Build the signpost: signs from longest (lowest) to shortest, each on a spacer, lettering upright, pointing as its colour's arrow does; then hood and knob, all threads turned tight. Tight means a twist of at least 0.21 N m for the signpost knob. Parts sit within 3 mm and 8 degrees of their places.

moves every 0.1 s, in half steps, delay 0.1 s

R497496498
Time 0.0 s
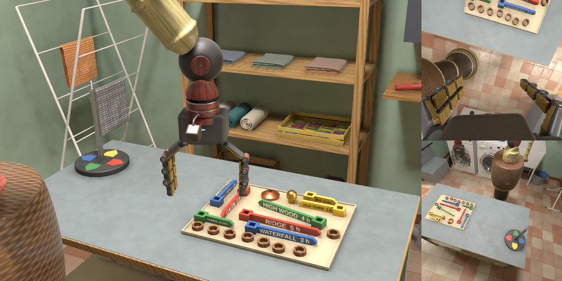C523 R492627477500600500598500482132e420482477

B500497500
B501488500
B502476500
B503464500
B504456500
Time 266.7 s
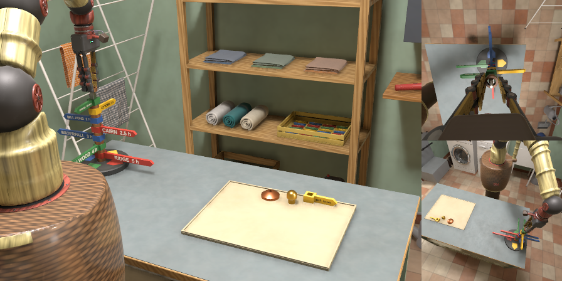C523 R392623671500600500542500591032e396520570

R502522497
R500522496
R500518496
R500510496
R502504497
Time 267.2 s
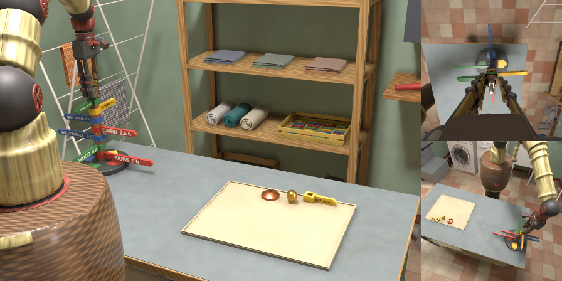C523 R391629671500600500542500591032e396523572

hold
R502498497
hold
hold
R502498497500500500514
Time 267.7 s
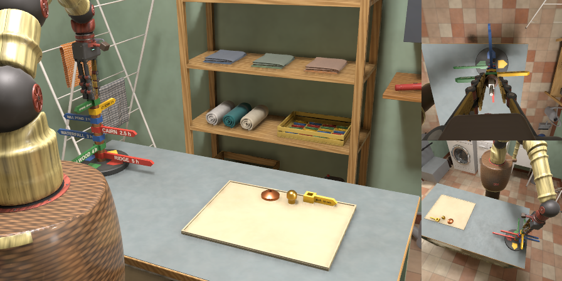C523 R391630671500600500542500591032e396523572

hold
hold
hold
hold
hold
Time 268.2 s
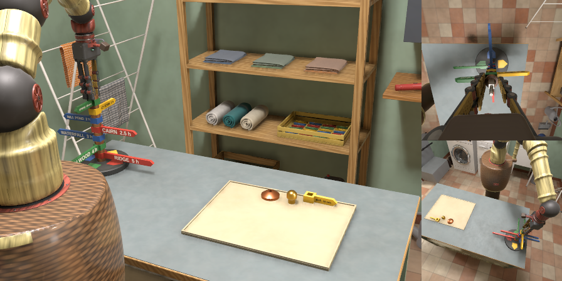C523 R391630671500600500542500591036e395524572

hold
hold
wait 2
R509490492
R521484487
R540474479
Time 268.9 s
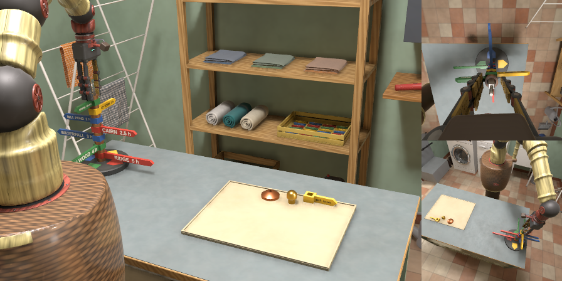C523 R392630671500600500542500591046e396523572

R558470471
R578474462
R593486455500500500497
R606506448500502500497
R615520444
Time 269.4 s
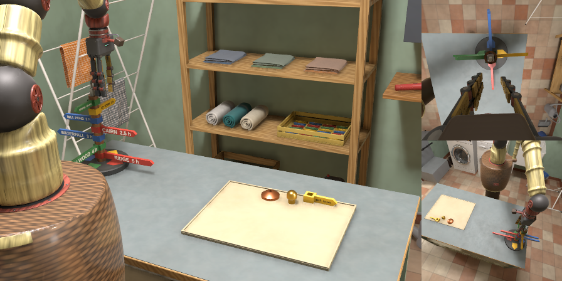C523 R407625663500600500542500591046e403514566

R619530442
R621532443
R619534442
R620532440501502498497
R620532440
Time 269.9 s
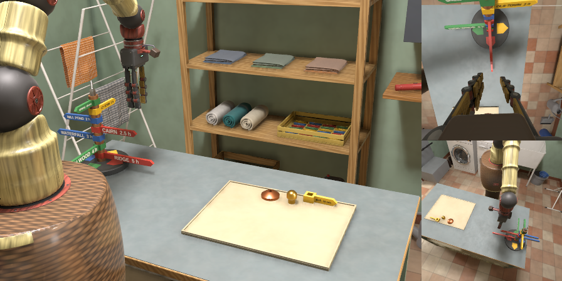C523 R437633650499600500543500590043e418511560

R620534440498502499500
R619534442498502499500
R618536444
R616534443501502498500
R617534441501502498496
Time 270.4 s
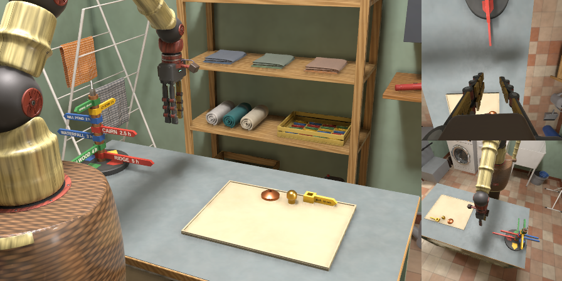C523 R468643635499600500545500589040e434513555

R617532441
R617534441499502497495
R616534443
R615534444501502498500
R615534444501502498500
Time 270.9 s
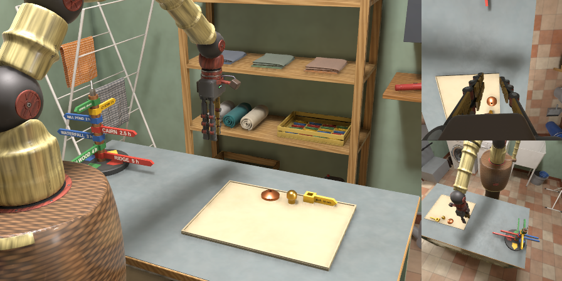C523 R499652620500600500546500589039e452520550

R615532444
R616532443499502497500
R616532443499502497496
R615534442
R614534446501502498500
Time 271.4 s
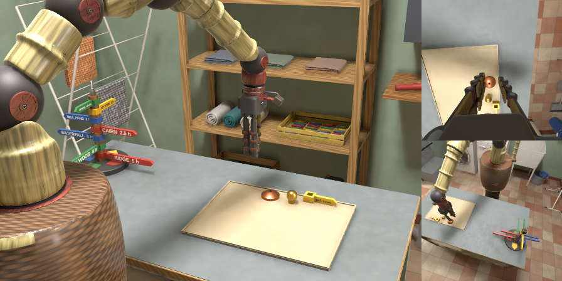C523 R530662606499600500547500588032e469532545

R610536446
R605536450501502498500
R594538453
R585540457
R572538463
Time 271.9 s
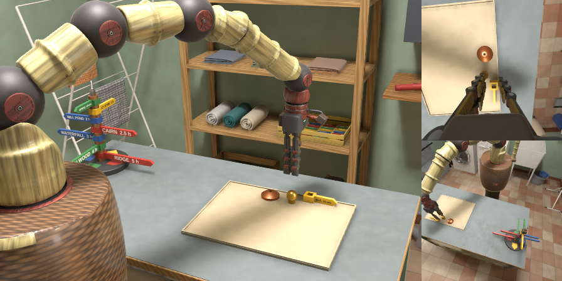C523 R558672593499600500549500587031e485551538

R558530471
R537520480
R522512485
hold
R499496497
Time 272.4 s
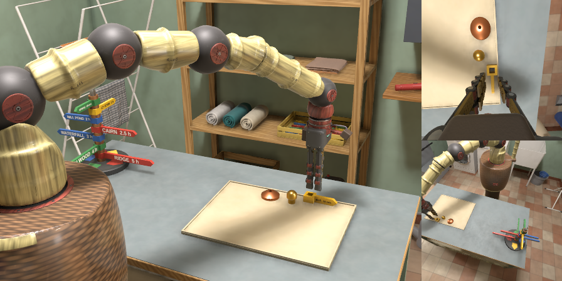C523 R573681586499600500549500587031e492567534

hold
hold
R497496498
hold
R494496499
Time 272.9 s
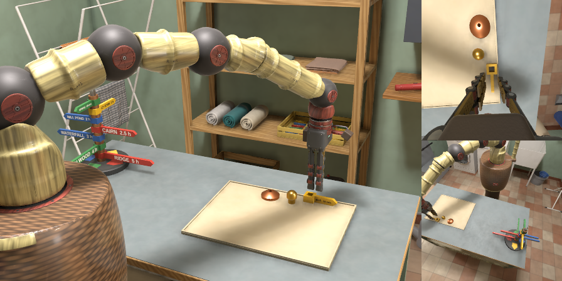C523 R573681586500600500549500587031e492567534

R491494499
hold
hold
hold
hold
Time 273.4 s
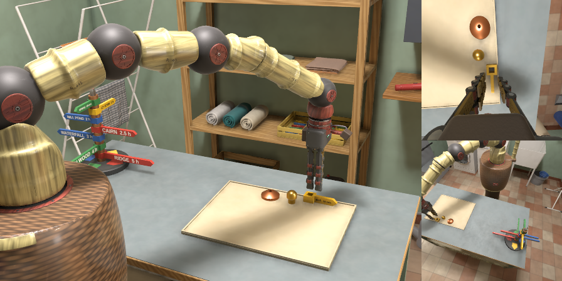C523 R572681586500600500549500587031e492566534

B499497500
B497489500
B494482500
B494481500
B496488500
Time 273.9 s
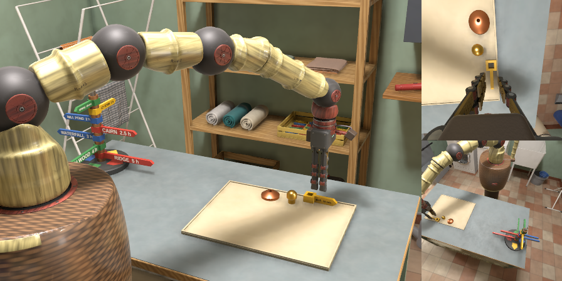C523 R577681584500600500548500587031e496567532

hold
hold
hold
hold
hold
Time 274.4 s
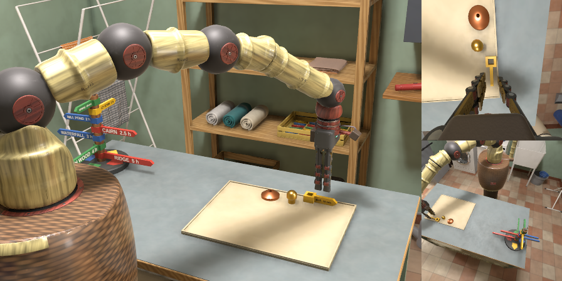C523 R578680584500600500548500588031e498566531

hold
hold
hold
hold
hold
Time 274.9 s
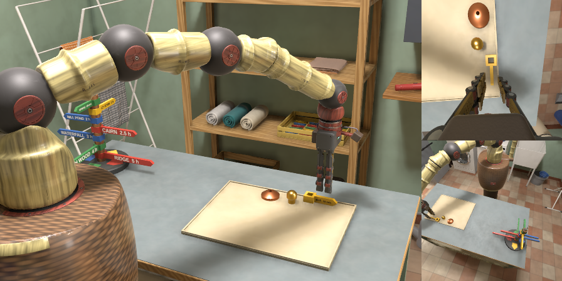C523 R579681583500600500549500587031e498566531

hold
hold
hold
hold
hold
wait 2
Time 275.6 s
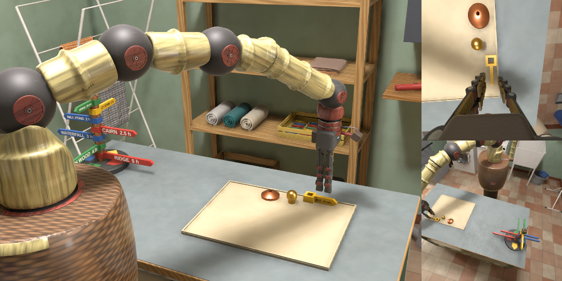C523 R579681583500600500548500587031e498566531

R496494495
hold
hold
R495496497
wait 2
R497502498
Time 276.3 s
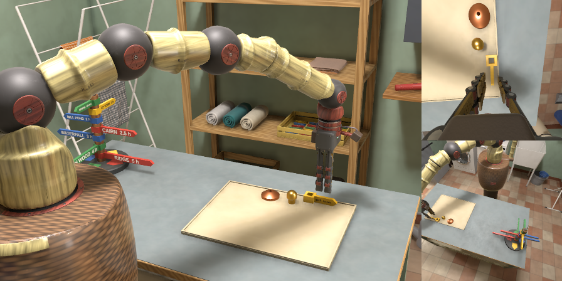C523 R579681583500600500549500587031e498566531

R496512500
R494528499
R496538500
R495544497
R495540497
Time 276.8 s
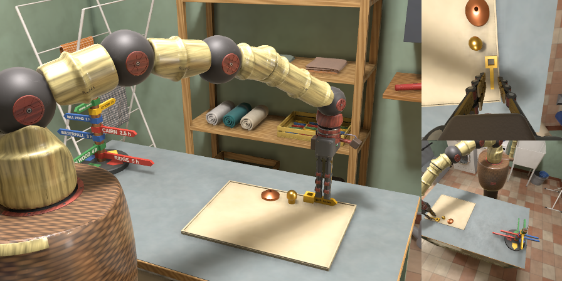C523 R578688583500600500548500587031e498571531

R495526497
R497512498
hold
hold
hold
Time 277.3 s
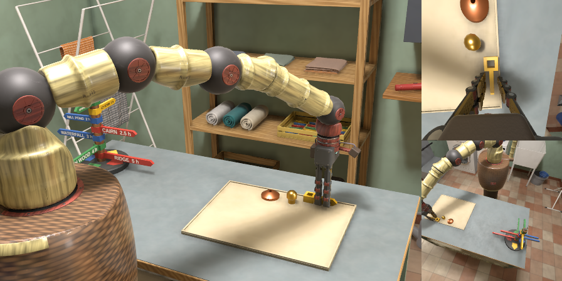C523 R578693583500600500548500587031e498578531

R495498497500502500469
hold
hold
hold
hold
hold
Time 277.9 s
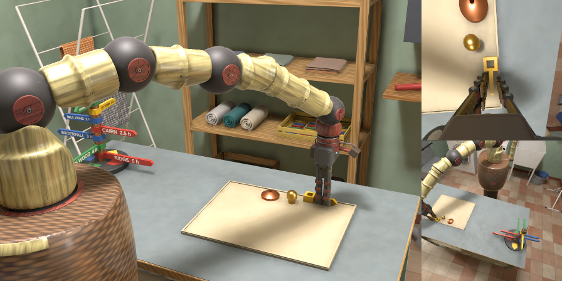C523 R578693584500600500549500587018e498578531

hold
hold
hold
hold
hold
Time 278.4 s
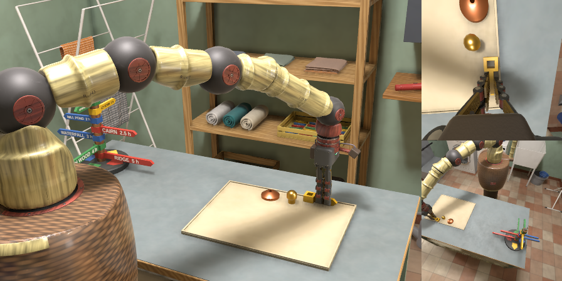C523 R578693583500600500549500587009e498578531

hold
R498486496
R495474497
R494452499500498500500
R488432500
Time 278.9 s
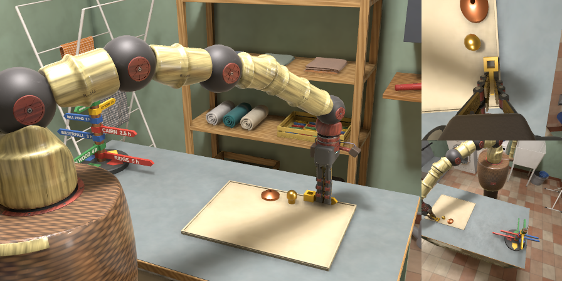C523 R578692583500600500549500587009e498576531

R476414505500494500500
R463404511500488500500
R442402520498480499500
R424406528497476501500
R410412536499472502500
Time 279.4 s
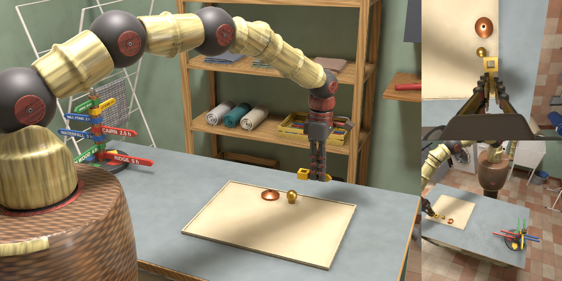C523 R572672586501600501542499591009e494552532

R401420540499470502500
R394428540499470502500
R390434543499468502500
R389440544498468503500
R385446547498468503500
